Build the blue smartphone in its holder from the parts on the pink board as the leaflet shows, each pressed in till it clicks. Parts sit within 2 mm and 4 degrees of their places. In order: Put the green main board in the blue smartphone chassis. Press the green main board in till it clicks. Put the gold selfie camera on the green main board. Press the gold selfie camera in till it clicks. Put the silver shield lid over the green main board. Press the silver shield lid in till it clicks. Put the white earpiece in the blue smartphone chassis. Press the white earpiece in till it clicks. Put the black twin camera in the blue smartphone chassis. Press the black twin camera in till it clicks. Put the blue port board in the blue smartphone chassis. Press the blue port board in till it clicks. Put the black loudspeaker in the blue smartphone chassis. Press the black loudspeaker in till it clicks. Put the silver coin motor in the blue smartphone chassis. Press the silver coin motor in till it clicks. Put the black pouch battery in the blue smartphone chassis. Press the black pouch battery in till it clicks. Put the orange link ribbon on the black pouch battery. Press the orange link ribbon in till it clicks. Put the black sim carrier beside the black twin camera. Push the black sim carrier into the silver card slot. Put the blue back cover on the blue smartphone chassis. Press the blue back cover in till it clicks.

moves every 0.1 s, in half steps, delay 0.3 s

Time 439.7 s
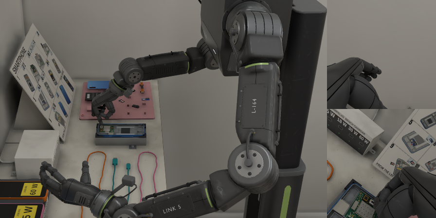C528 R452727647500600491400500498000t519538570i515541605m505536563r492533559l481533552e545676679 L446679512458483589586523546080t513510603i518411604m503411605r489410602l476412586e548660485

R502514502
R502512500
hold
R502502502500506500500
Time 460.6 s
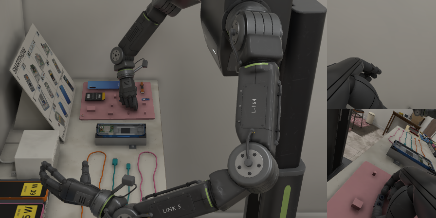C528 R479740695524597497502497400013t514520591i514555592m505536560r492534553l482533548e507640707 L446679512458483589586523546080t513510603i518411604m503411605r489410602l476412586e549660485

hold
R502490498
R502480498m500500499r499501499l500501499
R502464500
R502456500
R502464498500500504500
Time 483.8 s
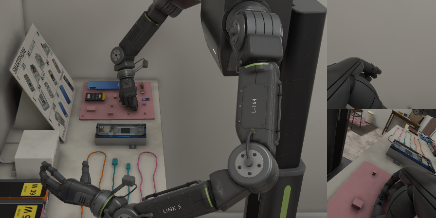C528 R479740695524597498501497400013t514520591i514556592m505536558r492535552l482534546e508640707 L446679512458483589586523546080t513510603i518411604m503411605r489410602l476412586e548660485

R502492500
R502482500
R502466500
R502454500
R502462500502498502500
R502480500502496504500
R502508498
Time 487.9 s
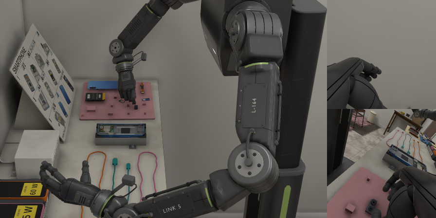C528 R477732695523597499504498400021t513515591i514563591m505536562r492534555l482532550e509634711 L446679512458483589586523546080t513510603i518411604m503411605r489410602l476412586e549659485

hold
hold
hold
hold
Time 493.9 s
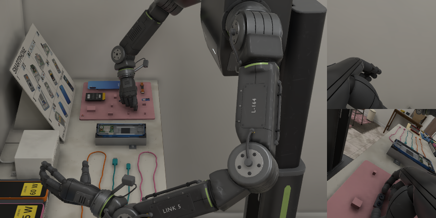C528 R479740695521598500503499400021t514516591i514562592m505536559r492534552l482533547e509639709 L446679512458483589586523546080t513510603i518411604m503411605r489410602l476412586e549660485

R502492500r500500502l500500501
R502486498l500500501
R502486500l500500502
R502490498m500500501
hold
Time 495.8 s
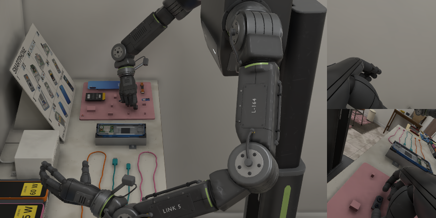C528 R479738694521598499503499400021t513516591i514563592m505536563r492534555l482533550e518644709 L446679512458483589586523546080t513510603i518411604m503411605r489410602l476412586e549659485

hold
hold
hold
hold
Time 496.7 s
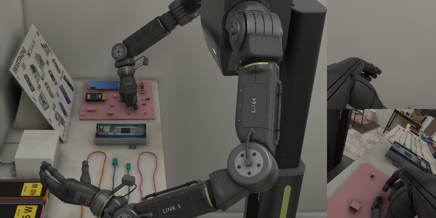C528 R479736695521598500503499400021t513516591i514563592m505536563r492534555l482533550e522647709 L445679512458483589586523546080t513510603i518411604m503411605r489410602l476412586e548659485

R488508501498500496500e471506487
Re483510489
hold
R502502500
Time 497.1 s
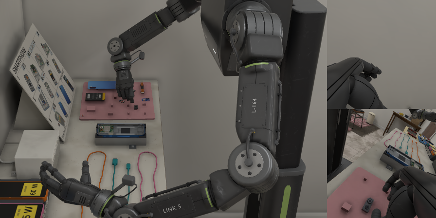C528 R476733695524597498503497400021t513516591i514563592m505536563r492534555l482533550e518646708 L445679512458483589586522546080t513510603i518411604m503411605r489410602l476412586e548659485

hold
hold
hold
R512504499
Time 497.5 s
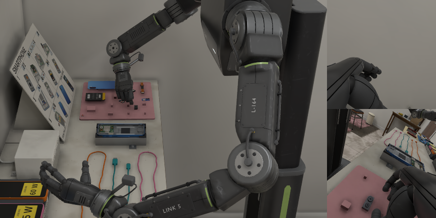C528 R476734695524597498503497400021t513516591i514563592m505536563r492534555l482533550e518647708 L446679512458483589586523546080t513510603i518411604m503411605r489410602l476412586e548659485

R520512499
R524522499500502502500
R520530499
R512530499
R506524500
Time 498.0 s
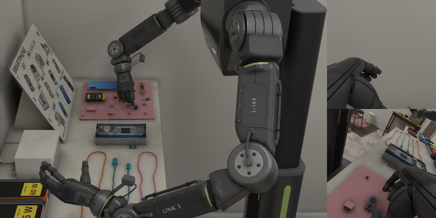C528 R478736695524597498502497400021t513516591i514563592m505536563r492534555l482533550e519647708 L446679512458483589586523546080t513510603i518411604m503411605r489410602l476412586e548659485

R502514498
R502506500500500500500
R502502500
hold
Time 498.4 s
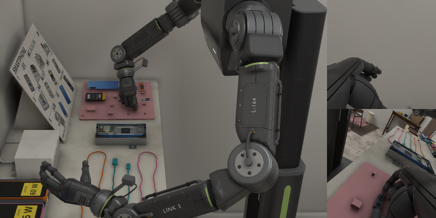C528 R479740695524597498502497400021t514516591i514563592m505536563r492534555l482533550e519650706 L445679512458483589586522546080t513510603i518411604m503411605r489410602l476412586e548659485

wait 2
Rt500500499
hold
R504502498
hold
Rt500504501i500495500
hold
R502500500i501495500
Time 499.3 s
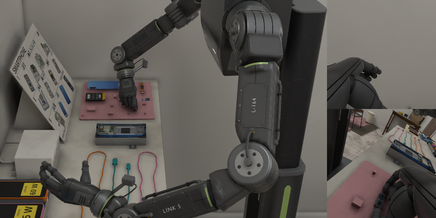C528 R479740695524597498502497400021t513516590i514563592m505536563r492534555l482533550e518650705 L446679512458483589586523546080t513510603i518411604m503411605r489410602l476412586e548659485

R502500500498500500500t501504500i501495500
Ri501495500
Rt501504500i501495500
Rt499500500i500499499
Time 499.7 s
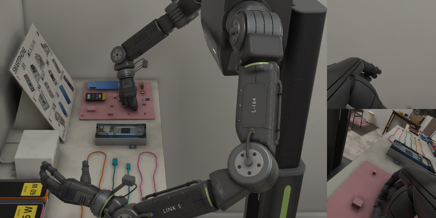C528 R479740695524597498502497400016t514518590i515557592m505536563r492534555l482533550e518650705 L446679512458483589586523546080t513510603i518411604m503411605r489410602l476412586e548659485

Rt500501499i500498498m500500498r499500498l500500498
Rm500500497
Rt500503499i500497499r500500497
Rt500503500m500500497l500500498
Rr500501498
Rl501500498
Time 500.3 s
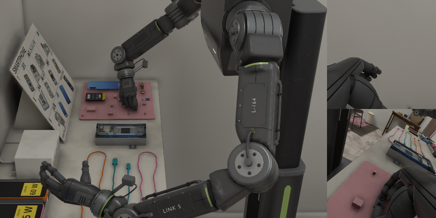C528 R479740695524597497502497400013t514519590i515555591m505536560r491534553l482533549e518650705 L446679512458483589586523546080t513510603i518411604m503411605r489410602l476412586e548659485

hold
hold
R502490498
R502476498
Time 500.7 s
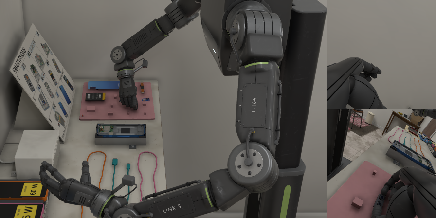C528 R479740695524597497502497400013t514520591i514556592m505536558r492534551l482533546e518650705 L446679512458483589586523546080t513510603i518411604m503411605r489410602l476412586e548659485

R500458494500506500500
R495444486500510500500
R493444472500520500500
R486450463500528500500
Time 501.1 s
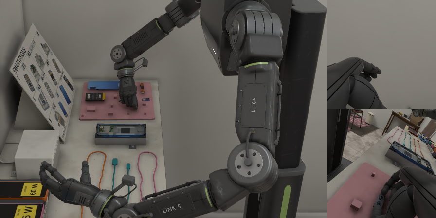C528 R479736694524597497500497400013t514520591i514556592m505536558r492534551l482533546e520648707 L445679512458483589586523546080t513510603i518411604m503411605r489410602l476412586e548659485

R482460453500536500500
R479468447500540500500
R479474443498544500500
R479480443498544500500
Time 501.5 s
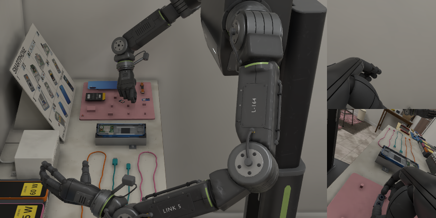C528 R477729689523597495488498401013t514520591i514556592m505536558r492534551l482533546e523641712 L446679512458483589586523546080t513510603i518411604m503411605r489410602l476412586e548659485

R477486441498544502500
R477492443500544502500
R479496443500544502500
R479500443500544502500
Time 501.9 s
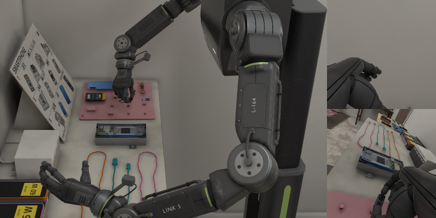C528 R473726679521597489462497408012t514521591i514555592m505536558r492534551l482533546e526637715 L446679512458483589586523546080t513510603i518411604m503411605r489410602l476412586e548659485

R479500443500544500500
R477500443500544500500
R477498443502544500500
R477498443502544502500e478492499
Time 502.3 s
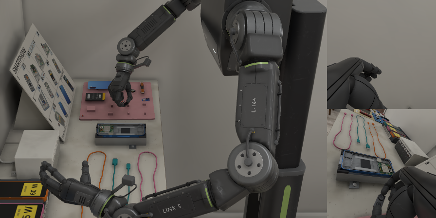C528 R469726671518597485443498418012t514521591i514555592m505536558r492534551l482533546e527637715 L446679512458483589586523546080t513510603i518411604m503411605r489410602l476412586e548659485

R479498443502544502500
R479498441500544502500
R479496437498544502500
R479496437498544502500
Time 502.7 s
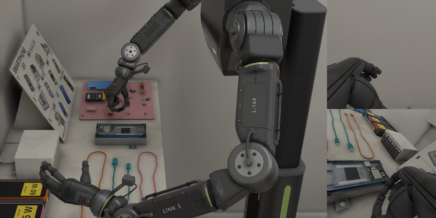C528 R465726661514598483424499435012t514521591i514555592m505536558r492534551l482533546e524636715 L446679512458483589586523546080t513510603i518411604m503411605r489410602l476412586e548659485

R477496439500544502500
R475498445500546502500
R475498447502546502500e546592446
R476500449502546502500e541592438
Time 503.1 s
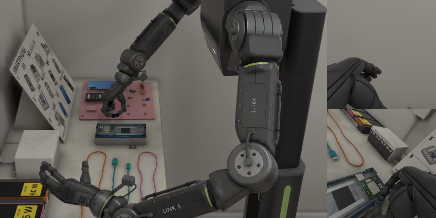C528 R461725649509597479410499457012t514521591i514555592m505536558r492534551l482533546e526643712 L446679512458483589586523546080t513510603i518411604m503411605r489410602l476412586e548659485

R478500451502542502500
R482502455502540500500
R484508463502534500500
R489516469502528500500
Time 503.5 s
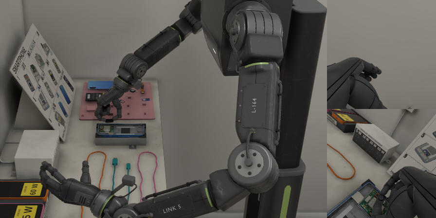C528 R457725642504598478403498477012t514521591i514555592m505536558r492534551l482533546e533658703 L446679512458483589586523546080t513510603i518411604m503411605r489410602l476412586e548660485

R493526478
R497530486500510502500
R500524494
Rt500502499i500497500m500501499
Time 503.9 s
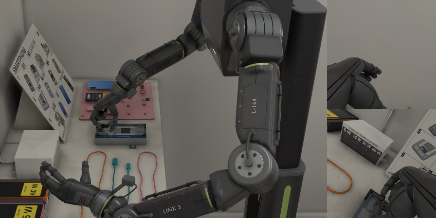C528 R455728636500598479400499494012t514521591i515555592m505536558r492534551l482533546e536667693 L446679512458483589586522546080t513510603i518411604m503411605r489410602l476412586e549660485

hold
R502500502t500504500i500497501m500500505r500499504l500499504
Rt500504501i500496501
Rt500504501i500496501l500500503
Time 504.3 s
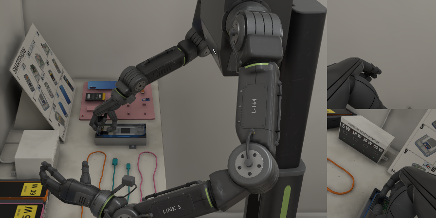C528 R455731635499598478400498496008t514523590i515551591m505537557r492534551l482533546e536669690 L446679512458483589586523546080t513510603i518411604m503411605r489410602l476412586e549660485

Rt500504500i500495500
Ri501495499
Rt500504500
Rt500502500i500499500
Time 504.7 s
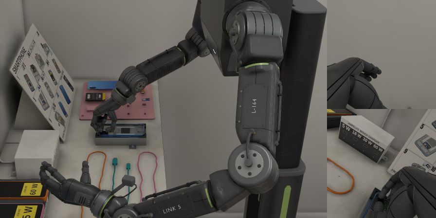C528 R455731635499598478400498496001t514528591i515546592m505536562r492533555l482533550e537669690 L446679512458483589586522546080t513510603i518411604m503411605r489410602l476412586e549660485

Rt500495500i498511500
Rt500489500i498516500
Rt499485500i498519500
Rt499487501i498514500
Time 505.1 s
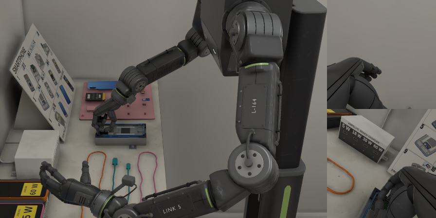C528 R455731635499598478400498495002t514528590i515549592m505537563r492533555l482533550e537669691 L446679512458483589586523546080t513510603i518411604m503411605r489410602l476412586e549660485

Rt499492500
hold
hold
Rt500499500
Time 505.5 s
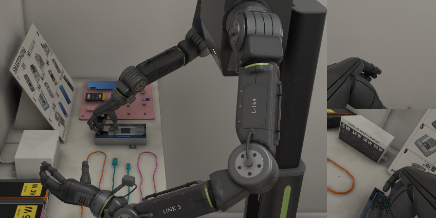C528 R455731635499598478400498495025t513513591i513566592m505537563r492533555l482533550e537669691 L446679512458483589586523546080t513510603i518411604m503411605r489410602l476412586e549660485

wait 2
R502484500
R506468498
R516452495
R530444493
R549446486
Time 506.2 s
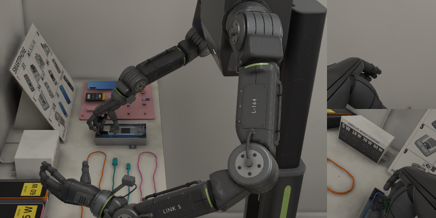C528 R455729635499598478400498496027t513512591i513566592m505537563r492533555l482533550e537669691 L446679512458483589586522546080t513510603i518411604m503411605r489410602l476412586e549660485

R565452483
R571464481
R571474481
R563484481
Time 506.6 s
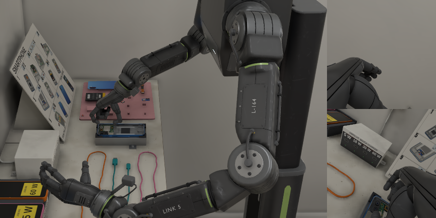C528 R461720633499598479400498496027t513512591i513566592m505537563r492533555l482533550e541667694 L446679512458483589586523546080t513510603i518411604m503411605r489410602l476412586e549660485

R551492484
R534496490
hold
R508500500
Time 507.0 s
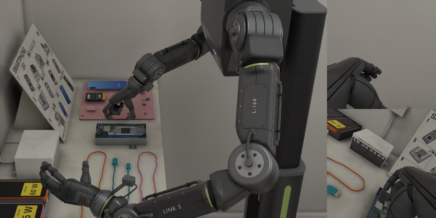C528 R470717631499598479400498496027t513512591i513566592m505537563r492533555l482533550e549666694 L446679512458483589586523546080t513510603i518411604m503411605r489410602l476412586e548660485

hold
hold
hold
hold
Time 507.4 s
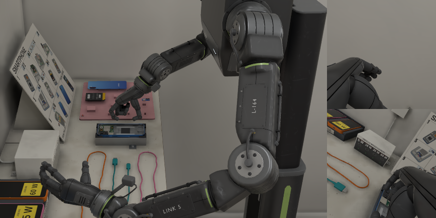C528 R473717630499598478400498495027t513512591i513566592m505537563r492533555l482533550e550665694 L445679512458483589586522546080t513510603i518411604m503411605r489410602l476412586e548660485

hold
Rt512506503i500506502m500500505r500500501
Rt533522501i501525505m498509526r500500513l500500504
Rt542540491i503543497m497545542r497522540l497506525
Rt532552478i506542488m498582523r494565539l489535537
Rt506553470i507525488m500580494r494582513l482563519
Rt490538478i506509493m502547479r497561489l487562495
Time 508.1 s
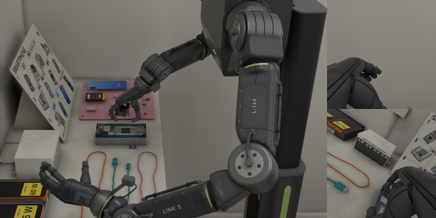C528 R473717630499598478400498495025t537524594i513584597m504540581r492532565l483533553e550666694 L446679512458483589586522546080t513510603i518411604m503411605r489410602l476412586e548660485

Rt487520488i504503497m501509493l496534486
Rt492504500i499494506m500494505r500508493l500507494
Rt496489508i493469521m499461517r501485509l500498502
Rt491476511i492440523m500426500r503441511l505467512
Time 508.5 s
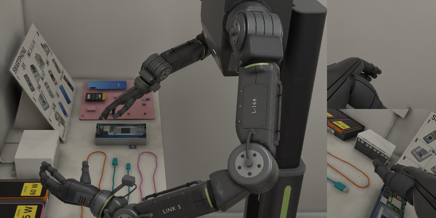C528 R473717630499598478400498495025t554583563i521618584m503626589r485614589l465597578e550665694 L446679512458483589586522546080t513510603i518411604m503411605r489410602l476412586e548660485

Rt482466507i496436513m502425468r506420482l513439497
Rt474465497i500454501m503456461r505440460l514442472
Rt480476494r503477461l503468464
Rt488485495i500492498m500498493l504493480
